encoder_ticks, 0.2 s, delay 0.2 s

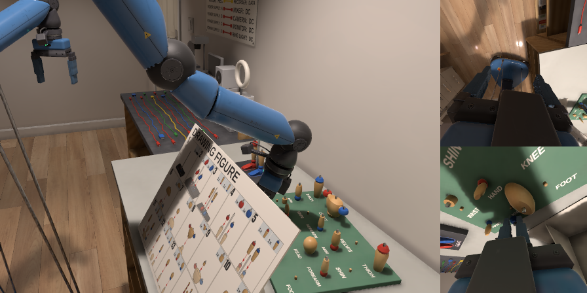R joints 79 26 40 10 -84 26, 192 -602 822, 11 33 -94, -95 30 0, 15. L joints -25 23 93 0 -115 25, 512 13 1061, 0 0 -100, 0 -100 0, 94. Torso joints 840. Base. Camera -553 -503 1325, 91 0 -41, 1 -100 3
2948,2343,2506,2157,1093,2343,15,1763,2304,3101,2048,740,2334,94,840,0,0,2048

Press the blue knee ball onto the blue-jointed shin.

2948,2350,2487,2157,1103,2341,15,1762,2305,3100,2048,740,2334,94,840,0,0,2048
